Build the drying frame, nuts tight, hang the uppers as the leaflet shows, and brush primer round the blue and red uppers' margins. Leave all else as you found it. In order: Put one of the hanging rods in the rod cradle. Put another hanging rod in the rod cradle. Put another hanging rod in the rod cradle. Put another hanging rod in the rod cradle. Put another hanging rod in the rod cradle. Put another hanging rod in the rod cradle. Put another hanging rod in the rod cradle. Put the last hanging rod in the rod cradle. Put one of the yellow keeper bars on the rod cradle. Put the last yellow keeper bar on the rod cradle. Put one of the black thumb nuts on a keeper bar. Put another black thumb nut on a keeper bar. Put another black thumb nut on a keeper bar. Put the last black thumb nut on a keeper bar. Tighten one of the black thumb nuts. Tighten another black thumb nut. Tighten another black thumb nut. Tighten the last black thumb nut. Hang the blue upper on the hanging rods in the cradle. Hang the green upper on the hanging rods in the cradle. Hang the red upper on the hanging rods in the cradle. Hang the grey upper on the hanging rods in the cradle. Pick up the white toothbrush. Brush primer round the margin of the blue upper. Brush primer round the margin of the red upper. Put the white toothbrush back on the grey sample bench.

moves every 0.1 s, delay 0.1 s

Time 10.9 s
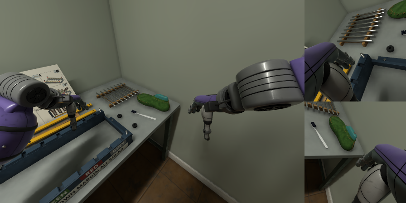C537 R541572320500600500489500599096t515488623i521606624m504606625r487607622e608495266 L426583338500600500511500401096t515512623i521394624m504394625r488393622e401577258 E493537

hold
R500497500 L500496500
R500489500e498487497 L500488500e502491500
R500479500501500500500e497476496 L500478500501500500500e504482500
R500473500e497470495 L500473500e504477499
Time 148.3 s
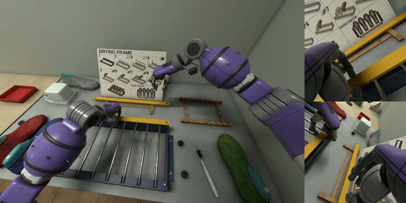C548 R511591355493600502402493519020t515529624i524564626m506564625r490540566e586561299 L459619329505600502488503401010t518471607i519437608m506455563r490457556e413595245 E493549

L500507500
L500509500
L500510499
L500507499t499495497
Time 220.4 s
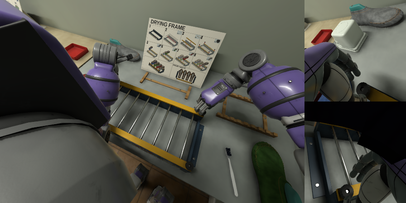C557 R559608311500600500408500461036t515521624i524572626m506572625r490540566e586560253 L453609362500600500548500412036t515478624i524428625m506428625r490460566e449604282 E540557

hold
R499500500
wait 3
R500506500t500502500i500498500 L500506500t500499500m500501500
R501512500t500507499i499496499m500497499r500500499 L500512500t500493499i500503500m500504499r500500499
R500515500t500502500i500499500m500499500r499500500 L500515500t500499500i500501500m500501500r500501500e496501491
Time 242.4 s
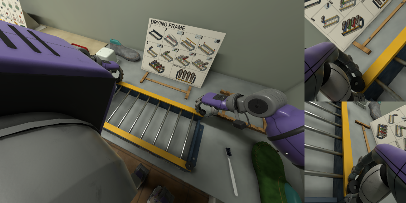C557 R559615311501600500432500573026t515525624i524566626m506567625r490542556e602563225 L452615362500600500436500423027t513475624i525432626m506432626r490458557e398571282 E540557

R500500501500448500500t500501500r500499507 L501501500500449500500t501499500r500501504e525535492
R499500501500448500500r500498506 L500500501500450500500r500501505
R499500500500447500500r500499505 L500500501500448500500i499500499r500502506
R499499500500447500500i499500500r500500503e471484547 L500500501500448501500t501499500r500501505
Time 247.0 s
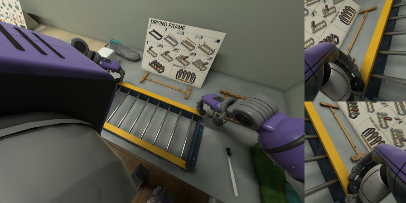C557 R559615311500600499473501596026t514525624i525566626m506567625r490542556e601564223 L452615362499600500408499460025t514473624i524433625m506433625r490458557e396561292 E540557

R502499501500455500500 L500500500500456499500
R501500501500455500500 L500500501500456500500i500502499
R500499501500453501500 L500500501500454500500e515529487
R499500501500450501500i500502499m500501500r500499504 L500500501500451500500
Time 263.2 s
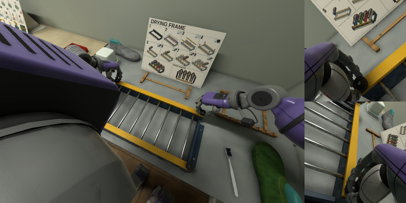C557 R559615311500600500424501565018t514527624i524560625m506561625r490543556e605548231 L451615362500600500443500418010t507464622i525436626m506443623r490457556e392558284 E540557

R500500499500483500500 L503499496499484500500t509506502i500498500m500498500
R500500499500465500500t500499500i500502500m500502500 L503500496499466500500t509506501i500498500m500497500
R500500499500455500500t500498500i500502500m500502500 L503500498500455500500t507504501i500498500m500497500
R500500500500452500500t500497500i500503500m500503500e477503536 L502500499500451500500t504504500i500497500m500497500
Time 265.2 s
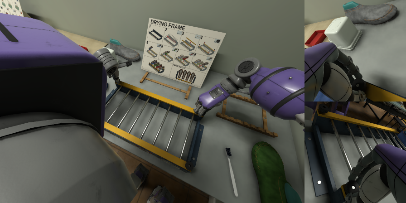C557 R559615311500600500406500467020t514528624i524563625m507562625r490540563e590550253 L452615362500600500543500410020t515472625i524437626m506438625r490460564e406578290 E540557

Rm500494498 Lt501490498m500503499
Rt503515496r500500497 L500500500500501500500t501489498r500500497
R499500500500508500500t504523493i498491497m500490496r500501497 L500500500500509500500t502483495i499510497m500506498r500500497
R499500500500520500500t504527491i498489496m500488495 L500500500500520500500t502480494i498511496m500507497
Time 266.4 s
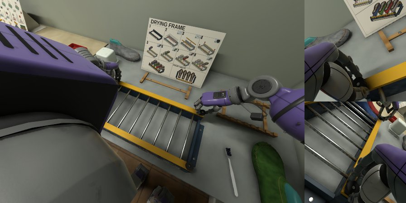C557 R559615311500600500409500542018t509529624i524561625m507562625r490542556e602550236 L452615362500600500468500405015t524469624i524435626m505442624r490458556e394564283 E540557

R499500499500520501500t513527490i498489496 L502499500500521500500t486478491i496519493
R499500499500510501500
R500500500
Rt514527491i498491497m499486494
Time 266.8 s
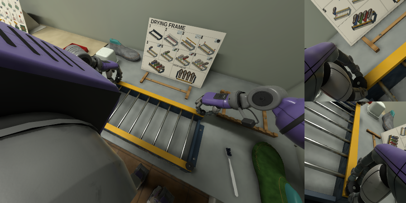C557 R559615311500600500424500565017t510529624i524560625m507562626r490543556e605547231 L452615362500600500443500418015t520469624i525435626m505443624r490457556e391557285 E540557

Rt513525492i498492497m499488494 L503499498t496479492i496517494m501504498
Rt506511498i499496499m499494498 Lt496490497i498508498m500502499
R500500500500499500500t499500500i500500499m499500500 L503499498500500500500t500501500i501500500m500499500
R500500500500485499500t498499500i500501500m500501500 L503500498500486500500i501499500
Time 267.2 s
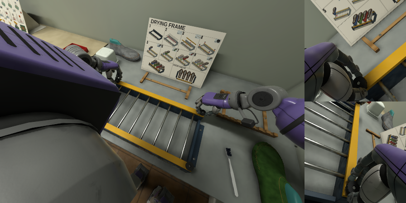C557 R559614311500600500424500565018t511528624i524560625m507563626r490543556e605547231 L452615362500600500443500418016t521470624i525434626m505443624r490457556e391557285 E540557

R501500500500467499500t499499499i500502500m500502500 L503500498499468500500t499502500i500499500m500498500
R501500500500455500500t500499499i500502500m501502499 L503500498499456500500t499502500i499498500m500497500
R500501500499452500500t500498499i500503500m500504500e477504537 L502500499500451500500t500504500i499497500m500496500
R500501500499450500500i500503500 L501500500501449500500i500497500
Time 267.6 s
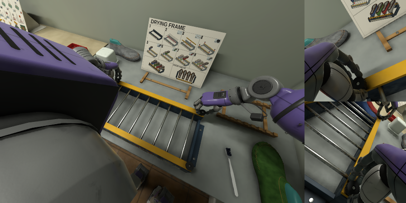C557 R559614311500600500405500530023t510526624i524563625m507565626r490543556e601550238 L452615362500600499478499402021t520472624i525432627m504440624r490457556e395565283 E540557

R500499501500451500500i500502500m500502500 L500500501500450500500t500501500
R500499501500463500500t502500500i500501500r500499503 L500499501500461501500m501499499
R500499501500483499500t503501501i500501501r500498506 L500498500501481501500r500500501
Rt504502501r500497507 Lt498500500i499501499m501498500r500501504
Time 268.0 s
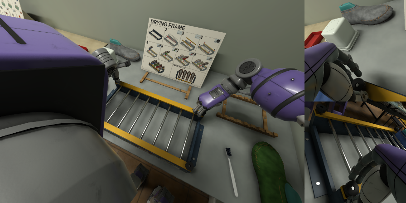C557 R559614311499600500406499465027t510524624i524566625m507568625r490543556e589551253 L452615362501600500543499410026t520475624i525430627m505437624r490457556e405577290 E540557

Ri499501500r500498506 Lm500498501
Rt502501500i499498500m499499500r500499505 Lt495499500i499505499m501497502r500502507
R500501500t502501500i499494500m499495500 Lt496495500i499507499m501502501r500502507
R500501500500501500500i500495500 L500500501500501500500m501504501r500501506
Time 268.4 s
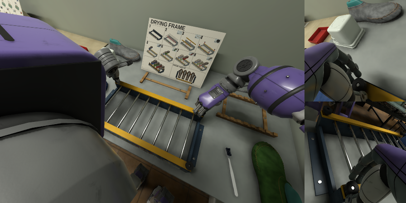C557 R559614311500600500408500461027t514525625i524566625m507568625r490540564e589550255 L452614362500600500548500412026t518474624i524431626m505434625r490459560e406577291 E540557

R500500499500502500500i500494500m500495500 Lt499500500i500505500m500505500
R500500500500502500500i500499500m500495500 L500500500500502500500i500499500m500505500
R501500500500503500500m500495500e502497499 L500500500500503500500t500494499i500501500m500501499
R501500500500504500500t501503500i500496499m500499500 L500500500500504500500t500488498i499503499m500502499r500500498
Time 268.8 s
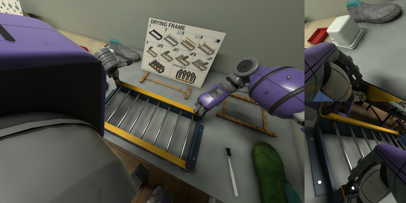C557 R559614311500600500407500463022t514525625i524562626m506562626r490540566e589551254 L452614362500600500546500411022t515474625i524436626m506438626r490460566e406577291 E540557

R501500500500503500500t501508498i499493498m500498498r500501499 L500500500500503500500t501487497i499504499m500503498r500500497
Rt501513497i499491497m500495497r500500497 L500500500t500490498
Rt501511498i499493498 Lt500489497r500500497
Rr500500497 Li499505498m500504498r500500497
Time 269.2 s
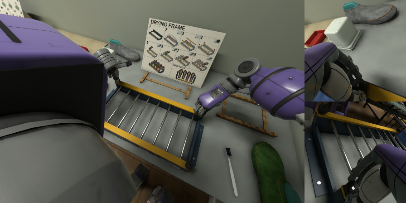C557 R559615311500600500406500467020t514526624i524561626m506562625r490540565e590550254 L452615362500600500542500409020t515472625i524436625m506438625r490460564e405577290 E540557

R500500500r500500497
R500500500500508500500t503515496i498491497m500493497 L500500500500507500500t501483495i499507498m500506497r500500497
R500500500500519500500t503519494i498489496m499491496r500500497 L500500500500519500500t502481494i499508498m499507497
R500500500500526500500r500501497 L500500500500526500500t502481494i499509498r500499497
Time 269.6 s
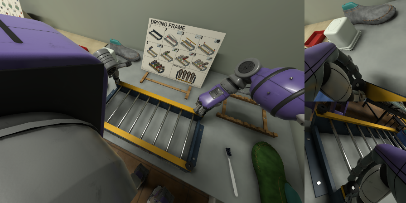C557 R559615311500600500404500471020t514527625i525561626m506562625r490540561e591550252 L452615362500600500539500408019t515472625i523436625m506438625r490460560e404576290 E540557

R500500500500528500500t505521493i497488496m499489495e518500477 L501500501500528500500t500481494
R500500500500528501500t508524493i497487496m500489495r500501498 L501500501500529500500t498481494i499511497m500507498r500499498
R500500500501528501500t509525491i497487495m500488494r500501498 L500500500500529500500t497478493i499512496m501508497r500499498
R500500501501528500500 L500500500500528500500t496476491i498513495m501509496
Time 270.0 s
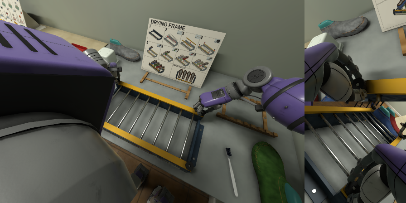C557 R559615311500600499400500510018t511528624i524559625m506561625r490541558e598551243 L452615362500600500500500400018t520470624i524436626m505440624r490459557e397569285 E540557

R500500501500528500500t511526491m499487494r500501499e513493481 L501500500500528500500t494475491i498514495r500499499e488476500
R501500501500529500500i497490496r500502499 L502500500500529499500t492476491i498515495
R501500501500529500500 L502500499500529499500t489477491m500507497
R501499501500521500500t515526491m499486494 L504499499500521499500
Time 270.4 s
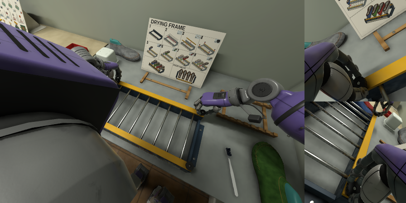C557 R559615311501600500413501549017t508528623i525557625m506562625r490543556e604549234 L451615362500600500459500409016t519469624i523434625m506442624r490458556e392559284 E540557

R501499501500510501500 L505499498500510500500t497478492i498518494m500504498
Lt504480493i498520494m500503499
Rt518526491i496489496 Lt509484495i498520493m500503499
Rt515525492m500488495 Li498519494
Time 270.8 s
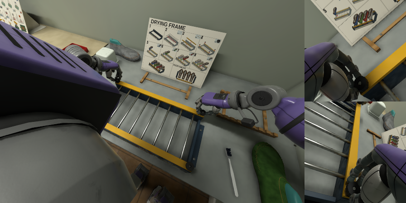C557 R559615311500600500424500564016t507528623i525558625m505561625r490544556e605547231 L451615363500600501443501418007t507462622i523435625m506446622r490457556e391555285 E540557

R501500500500501500500t509512498i498494498m500494498 Lt504492498i499509497m500501499
R500500498t498500499i501499499m500501500 Lt499499500i500499500m500499500
Rt498499499i501500499m500503500 Lt499500499i500498500m500498500
Rt499499499i500501499m500503500 Lt500501499i500498500m500497500
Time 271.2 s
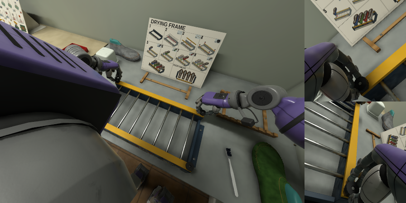C557 R559615311500600500424500565018t508527624i525560625m506560625r490544556e605547231 L451615363500600501443501418008t507464622i523435626m506446623r490457556e391555285 E540557

Rt501498500i500501500m500503500 Lt501502500i500498500m500497500
Rt501497500i500502500m500504500 Lt501503500i500497500m500496500
Rt504493501i500510500m500508500r500498504 Lt504511502i500493500m501485502r500501504
Rt505495501i499510500r500497506 Lt506511502m502482502r500502506
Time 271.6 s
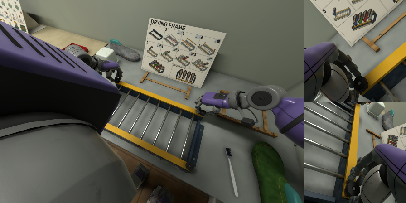C557 R559615311500600500424500565023t507525623i525561625m506564625r490544556e605547231 L451615362499600501443500418013t507466622i523431626m505444622r490457556e391555285 E540557

Rt506499501r500498507 L503500498t506509502i501498500m502481503r500503507
Rr500499506 Lt505504501i501502500m501493501r500501506
Rm501500500r500499504 Lm500501501r500500504
Rt501501500i499500500r500499503
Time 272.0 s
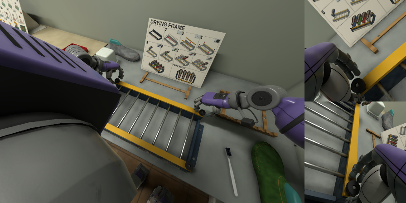C557 R559615311500600500424500565035t513521624i524571625m506571625r490541563e605547232 L452615362500600501443500418036t513477624i524427626m507424625r490460563e391555286 E540557

Rt501501500 Lr500500502
Rr500500501 Lr500500501
R500492500 L500491500
R500478500 L500478500
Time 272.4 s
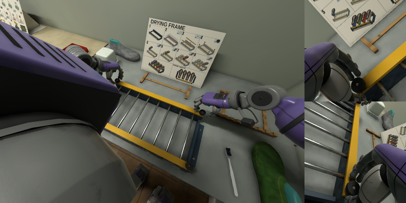C557 R559615311500600500424500565034t514522624i523571625m507571625r490540566e605547232 L452615362500600500443500418034t515477624i524428626m507428626r490460566e391555286 E540557

R500470500e505481497 L500471499
R500469500 L500470500
R500478500 L500478500
R500489500500500500500 L500490500
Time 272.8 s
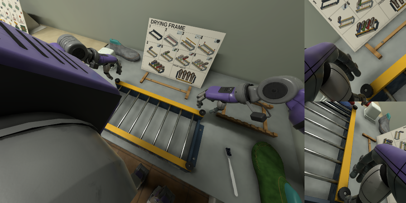C557 R559604311500600500424500565034t515522624i523571625m507571625r490540566e607541231 L452604362500600501443500418034t515477624i524428626m507428626r490460566e390554285 E540557

R500498500 L500498500
hold
hold
B496499500
B486496500
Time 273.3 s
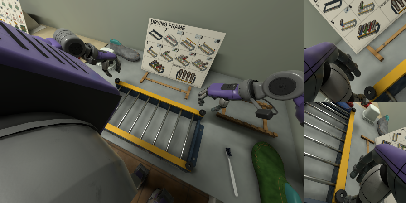C557 R559601311500600500424500565034t515522624i523571625m507571625r490540566e607540231 L452601362500600500443500418034t515477624i524428626m507428626r490460566e390553285 E540557

B473492500
B460488501
B450485501
B444483501
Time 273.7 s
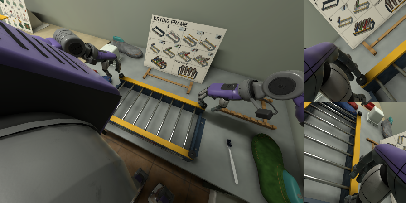C557 R559601311500600500424500565034t515522624i523571625m507571625r490540566e608540233 L452601362500600500443500418034t515477624i524428626m507428626r490460566e391553288 E540557

B441482501
B440482501
B444484501
B452486500
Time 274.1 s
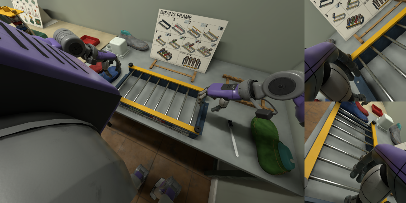C557 R559601311500600500424500565034t515522624i523571625m507571625r490540566e608540234 L452601362500600500443500418034t515477624i524428626m507428626r490460566e391553288 E540557

B462489500
B474492500
B488496501
hold
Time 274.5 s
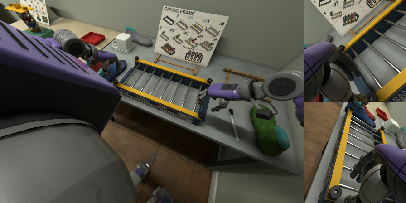C557 R559601312500600500424500565034t515522624i523571625m507571625r490540566e607540232 L452601362500600501443501418034t515477624i524428626m507428626r490460566e391553287 E540557

hold
hold
hold
hold
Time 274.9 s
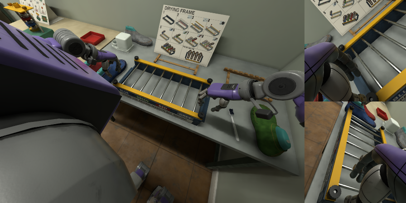C557 R559601311500600500424500565034t515522624i523571625m507571625r490540566e607540230 L452601362500600500443500418034t515477624i524428626m507428626r490460566e390553285 E540557

hold
hold
R500501500500494500500t500499500i500501500m500501500 L500496504505497501500t500501500i500499500
R499502499500489500500 L499491507510494502500
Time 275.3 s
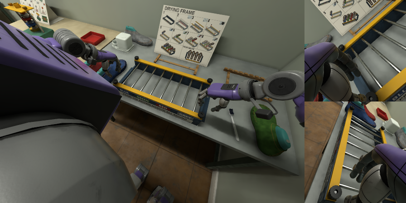C557 R559601311500600500424500565034t515522624i523571625m507571625r490540566e607540231 L452601362500600501443501418034t515477624i524428626m507428626r490460566e390553285 E540557

R498503498500485500500 L499488510513492502500
R498502498500483500500 L499487511515491502500
R499503498500482500500 L499487512516490502500
R499503498500482500500 L499486512516490503500
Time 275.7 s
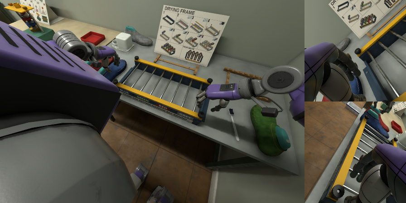C557 R558602311500600500411500545035t514522624i523572625m507572625r490540566e605543233 L452596367495598521454516413035t514478624i524427626m507428626r490460566e391557282 E540557

R499503498500482500500 L499487512516490503500
R498503499500483500500 L499488511515490502500
R498503498500483500500e493500514 L499490510513488501500
R498503498500482500500 L499493508511486500500
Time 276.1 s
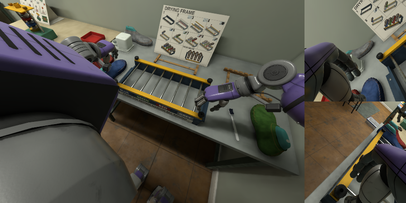C557 R558604310500600500402500520035t514521624i523572625m507572625r490540566e602545238 L451590373488590541466535412035t514478624i524427626m507428626r490460566e394565281 E540557

R499503499500482500500 L499498504508484499500
R499503499499482500500 L499502500504483497500
R499503498499482500500 L500506496499483495500
R498503498500482499500 L500509493495484493500
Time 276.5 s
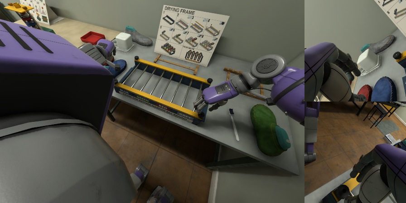C557 R557605309499600500400499493035t514521624i523572625m507572625r490540566e599546244 L450589374480587545489544411035t514478624i524427626m507428626r490460566e400574282 E540557

R498503498500483499500 L500512490492485492500e511510508
R499503498500484500500 L499513489491486492500
R499506499500486500500 L499514488490487492500
R499509499500490500500 L500516488489488491500
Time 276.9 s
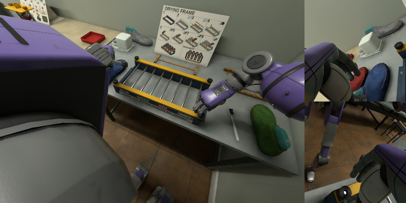C557 R557606308500600500405500469035t514521624i523572625m507572625r490540566e595547249 L450595370482594530514533407035t514478624i524427626m507428626r490460566e405579285 E540557

R500507499500495500500 L500516488489488491500
L499515488489488491500
R500500500 L499515487489488492500
L499515488489488492500
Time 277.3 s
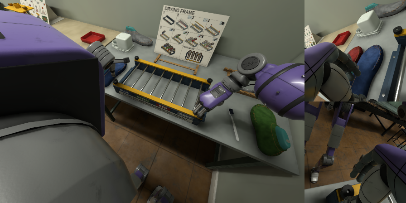C557 R557609308500600500407500462035t514521624i523572625m507572625r490540566e593548251 L450602364492599513534515407035t514478624i524427626m507428626r490460566e410584286 E540557

L499517490491490493500
L499516493494492495500
L500510497497496497500
hold
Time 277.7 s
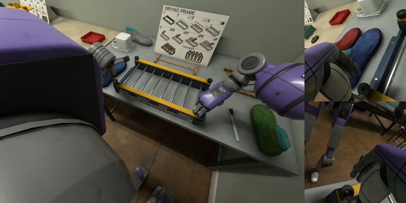C557 R557609308500600500407500462035t514521624i523572625m507572625r490540566e593548251 L450609359500600500547500412035t514478624i524427626m507428626r490460566e415588285 E540557

L500500500
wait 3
R500500501
hold
hold
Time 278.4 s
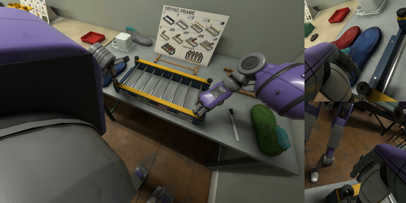C557 R557609308500600500407500462035t514521624i523572625m507572625r490540566e592548251 L450609359500600500547500412035t514478624i524427626m507428626r490460566e415589285 E540557

R501500500
hold
hold
R500506500t501501500 L500506500t501498500i500503500m500502500e497498499
R499513499t501507499i500497500m500497500r500500499 L499512500t501493499i499505499m500504499r500500499
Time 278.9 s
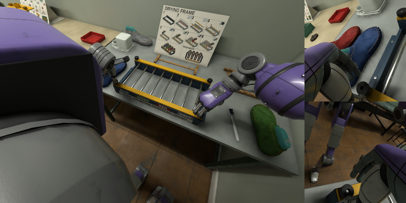C557 R557609308500600500407500462035t514521624i523572625m507572625r490540566e592548251 L450609359500600500547500412035t514478624i524427626m507428626r490460566e415589285 E540557

R499515499t500502500i500499500m500498500r500500501e497504502 L499514500t501498500i500502500m500502500r499500500
R500513500500499499500t500505500i500498500m500498500r500501500 L500513500r500500501
R500508500t501508499i500496500m500496499r500501498 L500508500500500501500r500500501
R500504500500500500500t501511498i500495499m500495499r500500497 L500503500
